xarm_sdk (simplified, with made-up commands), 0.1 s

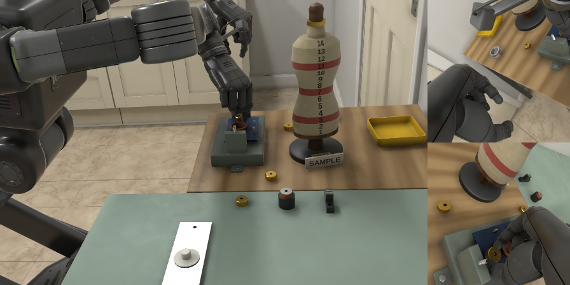R 473 31 59, 0 0 -100, 63 -77 0, 8, tips 15 30 124, 15 62 126, 6 44 69, -9 40 61, -21 39 55. L 457 242 139, 0 0 -100, -86 51 0, 16, tips 15 -25 124, 15 -68 125, 7 -44 74, -10 -40 66, -22 -39 59. Base. Camera 560 -923 518, -14 87 -48, 99 10 -10
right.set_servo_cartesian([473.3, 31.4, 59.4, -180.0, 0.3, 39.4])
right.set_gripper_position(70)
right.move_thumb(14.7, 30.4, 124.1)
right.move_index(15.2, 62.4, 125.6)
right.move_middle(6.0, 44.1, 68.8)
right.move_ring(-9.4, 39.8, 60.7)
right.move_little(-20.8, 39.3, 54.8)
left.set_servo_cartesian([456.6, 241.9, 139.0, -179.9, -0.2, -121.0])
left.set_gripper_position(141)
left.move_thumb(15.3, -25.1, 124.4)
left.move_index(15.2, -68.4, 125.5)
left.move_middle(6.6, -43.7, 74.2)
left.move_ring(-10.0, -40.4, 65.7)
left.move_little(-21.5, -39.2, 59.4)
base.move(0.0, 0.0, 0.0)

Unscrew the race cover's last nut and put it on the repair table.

right.set_servo_cartesian([473.8, 31.5, 59.3, -180.0, 0.3, 59.8])
right.set_gripper_position(0)
right.move_thumb(16.3, 44.9, 119.7)
right.move_index(17.2, 48.3, 121.2)
right.move_middle(6.0, 44.1, 66.2)
right.move_ring(-9.5, 40.0, 58.6)
right.move_little(-20.6, 39.3, 53.5)
left.set_servo_cartesian([456.6, 241.8, 139.0, -179.9, -0.2, -121.0])
left.set_gripper_position(138)
left.move_thumb(15.4, -25.3, 124.4)
left.move_index(15.1, -67.9, 125.4)
left.move_middle(6.5, -43.8, 74.4)
left.move_ring(-10.0, -40.4, 65.4)
left.move_little(-21.3, -39.3, 59.5)
base.move(0.1, 0.1, 0.0)
